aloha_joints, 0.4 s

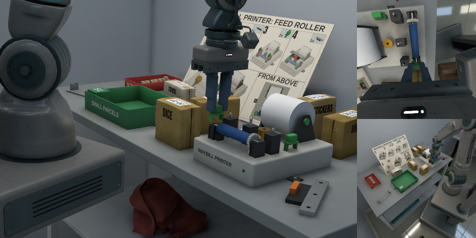R joints 54 9 18 129 -4 43 -107, 344 -217 121, 0 1 -100, -96 29 0, 21. Torso joints 478. Base. Camera -580 -784 399, 78 56 -28, 59 -80 5
[0.943, 0.158, 0.309, 2.254, -0.065, 0.742, -1.861, 0.19, 0.478, 0.000, 0.000, 0.000]

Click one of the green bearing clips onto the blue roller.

[0.938, 0.184, 0.304, 2.262, -0.078, 0.709, -1.851, 0.00, 0.478, 0.000, 0.000, 0.000]
